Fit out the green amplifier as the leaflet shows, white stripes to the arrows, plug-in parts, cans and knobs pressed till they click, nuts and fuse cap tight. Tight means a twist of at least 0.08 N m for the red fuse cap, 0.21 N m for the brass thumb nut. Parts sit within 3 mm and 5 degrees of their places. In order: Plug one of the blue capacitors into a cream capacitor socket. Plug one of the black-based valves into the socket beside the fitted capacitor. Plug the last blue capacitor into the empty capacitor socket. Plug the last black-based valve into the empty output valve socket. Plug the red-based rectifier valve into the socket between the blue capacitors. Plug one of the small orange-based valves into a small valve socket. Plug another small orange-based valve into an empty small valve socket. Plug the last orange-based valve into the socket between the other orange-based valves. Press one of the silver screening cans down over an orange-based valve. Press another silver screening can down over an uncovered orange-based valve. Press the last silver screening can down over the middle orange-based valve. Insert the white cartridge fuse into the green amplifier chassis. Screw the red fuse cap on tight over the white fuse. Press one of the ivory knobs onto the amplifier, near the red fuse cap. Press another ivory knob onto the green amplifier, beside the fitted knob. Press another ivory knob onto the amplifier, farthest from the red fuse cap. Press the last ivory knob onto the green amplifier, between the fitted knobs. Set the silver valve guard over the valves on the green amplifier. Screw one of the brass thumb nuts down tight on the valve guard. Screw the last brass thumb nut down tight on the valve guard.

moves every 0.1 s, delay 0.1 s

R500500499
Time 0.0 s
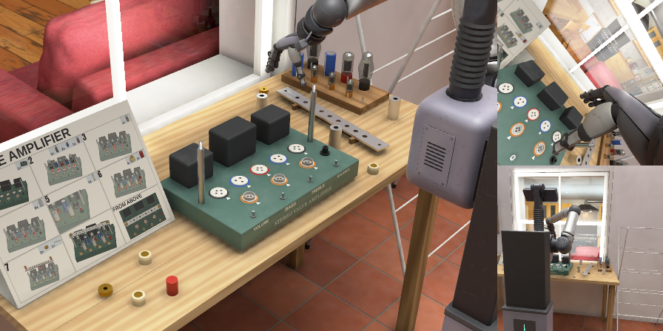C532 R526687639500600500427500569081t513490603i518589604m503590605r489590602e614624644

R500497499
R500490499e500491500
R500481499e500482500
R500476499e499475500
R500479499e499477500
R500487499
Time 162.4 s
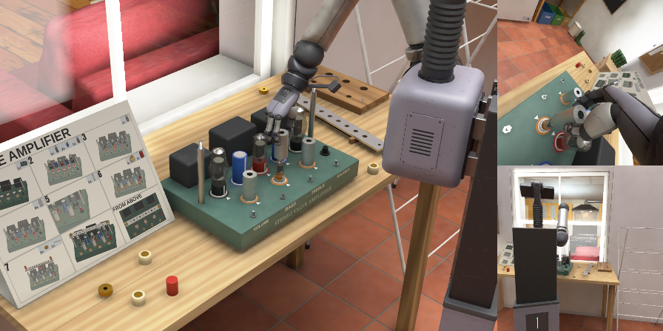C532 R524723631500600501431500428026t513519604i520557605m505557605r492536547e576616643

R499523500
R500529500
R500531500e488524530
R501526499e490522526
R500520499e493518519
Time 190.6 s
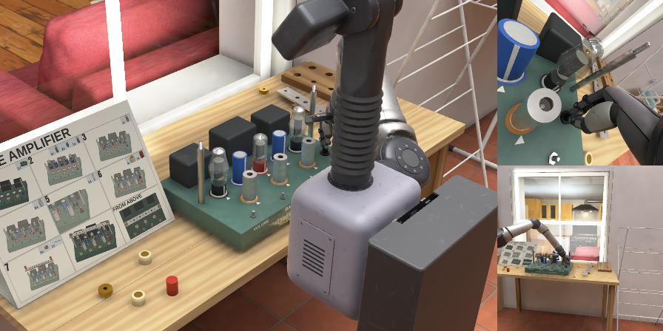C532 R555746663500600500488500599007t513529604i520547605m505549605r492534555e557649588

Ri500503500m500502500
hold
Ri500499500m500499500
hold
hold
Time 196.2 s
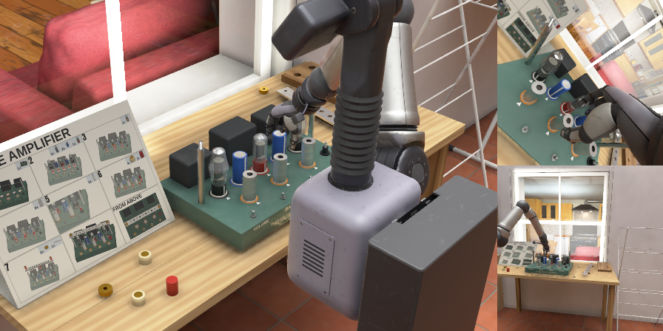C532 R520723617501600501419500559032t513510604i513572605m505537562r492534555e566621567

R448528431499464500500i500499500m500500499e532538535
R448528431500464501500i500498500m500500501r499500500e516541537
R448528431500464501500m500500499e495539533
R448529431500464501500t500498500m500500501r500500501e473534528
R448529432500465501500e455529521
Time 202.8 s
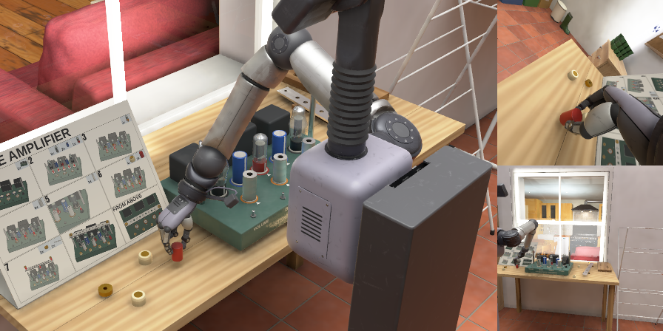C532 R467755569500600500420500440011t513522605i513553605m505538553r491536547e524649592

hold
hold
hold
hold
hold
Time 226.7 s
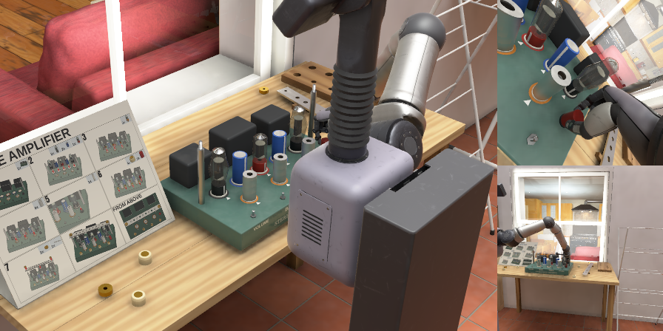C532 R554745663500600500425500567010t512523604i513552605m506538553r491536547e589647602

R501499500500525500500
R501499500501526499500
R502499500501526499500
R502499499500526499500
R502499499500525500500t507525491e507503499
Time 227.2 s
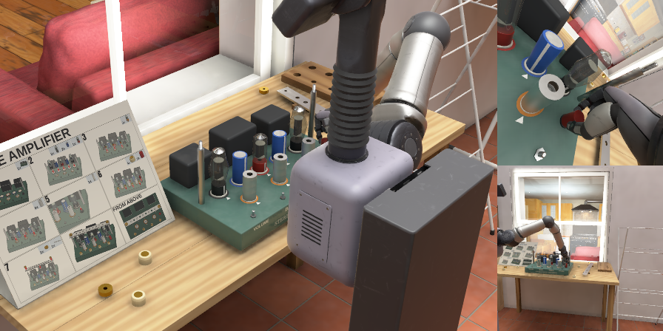C532 R553745663500600500456500590010t509523604i513552605m506538553r491536547e592645601

R502499499500525500500
R502499499500525500500
R501499498500522500500
R501499498500517499500t509525491
R501499498500512499500
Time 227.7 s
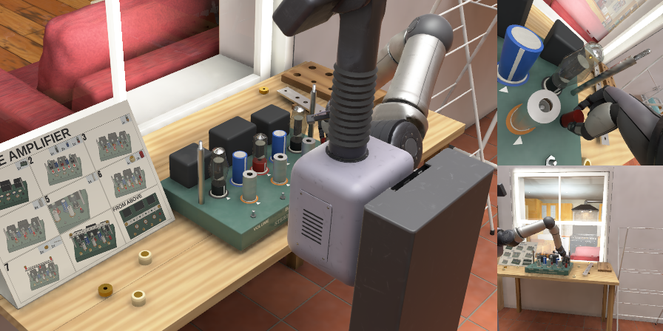C532 R553745663500600500483500599009t507523604i513552605m506538553r491536547e593647601

R502499498500510500500t512525491e501503501
R502499498500509500500
R500499498500499500500t514525491
R500499498
hold
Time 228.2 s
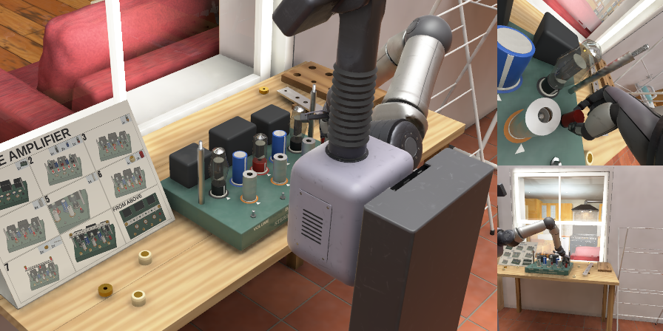C532 R554745664500600500491500600009t507523604i514552605m506538553r491536547e593647602

Rt515525490i504477490
hold
R500499498500501500500t513522492i503480492
Rt506509498i501491497
R500498498t500499500i500501500
R500496498t500498500i500502500
R500494499t501497500i500502500
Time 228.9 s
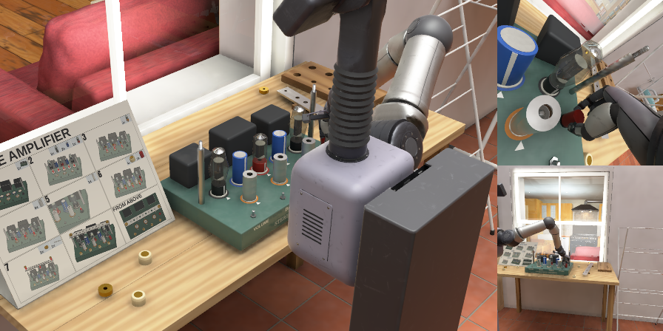C532 R554745663500600500490500599012t507521604i514554606m506538553r491536547e593647601

R500485499t500496500i500503500
R500474499t502496500i499506499m500499503r500499503
R499462499t503498501m500500505r500498505e476461485
R499454499t504499501i499503500m500500505r500498506e457450480
R499450499m500500505r500499505e434445474
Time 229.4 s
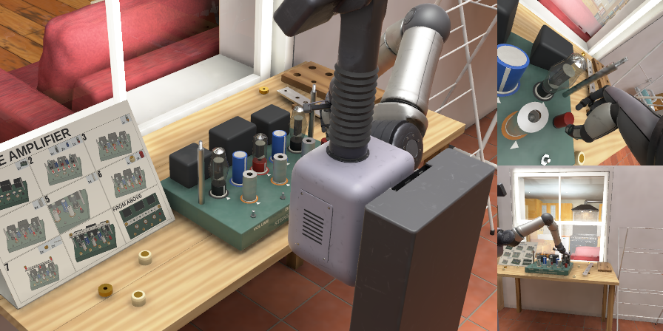C532 R554734663500600500490500600019t510517604i513561605m506537557r491534551e586636597

R500449499t502501500m500499504r500499504e406449469
R499451499m500499503e394465466
R497454500m500500502
R496464499t501500500
R498476498
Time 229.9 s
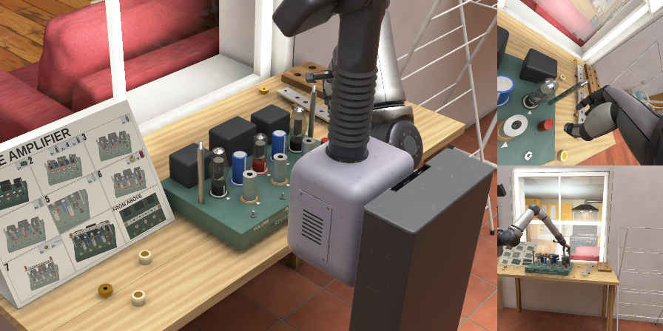C532 R553716663500600500490500600018t512518605i512561605m506537562r491533555e551622585

R500487499
hold
hold
hold
hold
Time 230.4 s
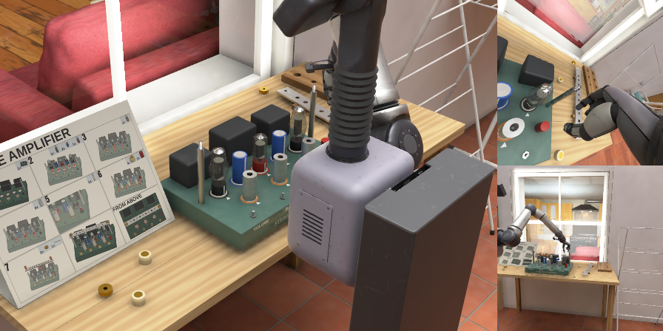C532 R553713663500600500490500600019t513518605i512561605m506537562r491533555e547622583

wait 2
Rt500496501i501506501m499500506
Rt500487501i502514501m498506523
Rt500478500i504522500m498528538
Rt500477498i505522498m499547535
Rt500484497i506514497m500541519
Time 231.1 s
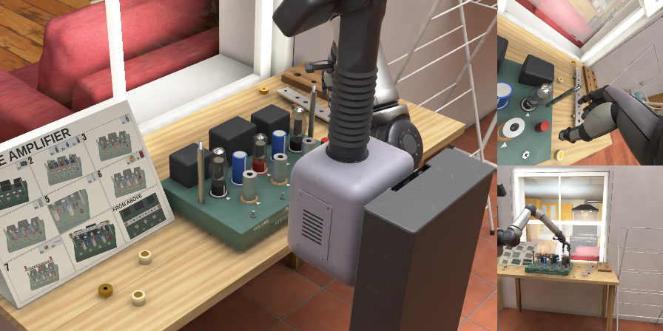C532 R554713663500600500490500600062t513498605i516583606m503561601r491533555e547622583

Rt500492498m503528504
hold
Rm501506499
Ri500503499
Rm500501500
R500499499t500505501i500496500m500494500
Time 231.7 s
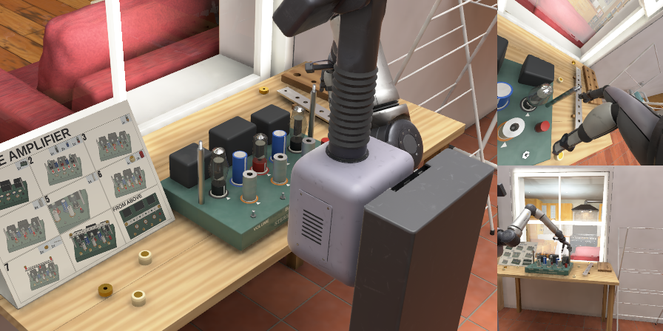C532 R554713663500600500490500600081t512490603i520587605m505589605r491533555e547622583

R501499499500502500500t500511501i500489500m500488500
R505499499500506500500t500514501m500488500
R511499499500515499500t500511500i500494498m500489500
R519501500500523499500t500505500i500499499m500495500
R526507500500532499500t500502500i500499500m500499500
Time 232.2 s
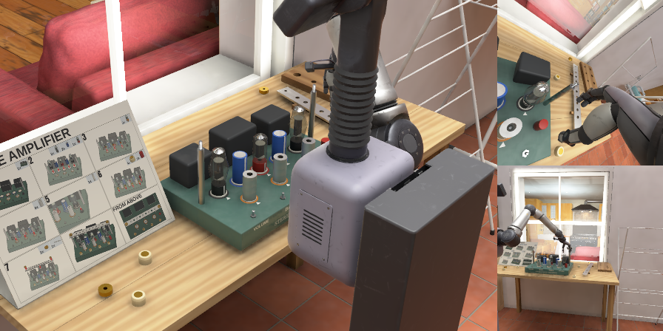C532 R557713663500600500503500600057t513505604i520575605m505574605r491533555e542624583

R531515501500538500500t500501500i500498500m500499500
R534528501501541500500
R534537501501541500500
R533544501501540500500
R532545501501539499500
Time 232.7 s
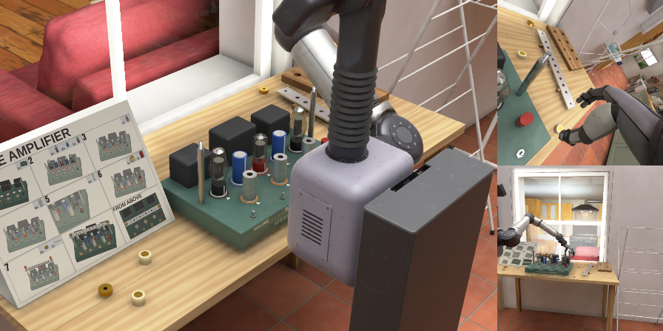C532 R569722664500600500550501586055t513505605i520573605m505573605r491533555e527638587

R531546500501538499500
R531546500501538499500
R531549500501537500500e501576517
R529550500501534500500
R524550499500528500500
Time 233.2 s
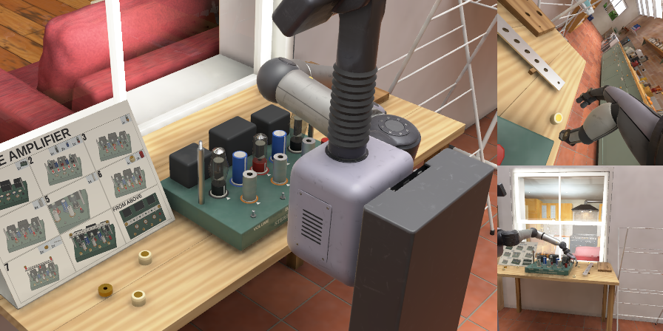C532 R581742665500600500587500549055t513505605i520573605m505573605r491533555e520668595

R517545499500520500500
R510532498
R504519498501505500500
R501509498
hold
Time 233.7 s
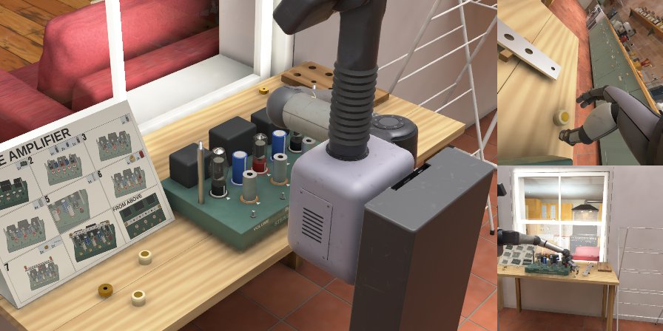C532 R587757665500600500596500528055t513505605i520573605m505573605r491533555e525686598

hold
hold
hold
R500503501t500505500i500494500m500495500
R499508503
R499514503t500505500i500495500m500495500
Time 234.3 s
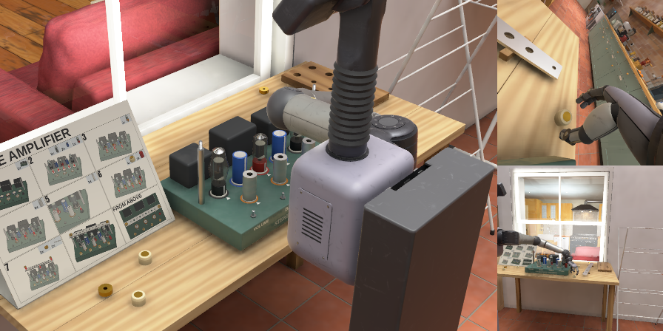C532 R587758665500600500596500528048t513509605i520569605m505570605r491533555e526687599

R499516502t500504500i500495500m500495500
R500514500t500504500i500495500m500495500
R500510500t500504500i500495500m500495500
R500505499t500504500i500496500m500495500
Rt500504500i500496500m500495500
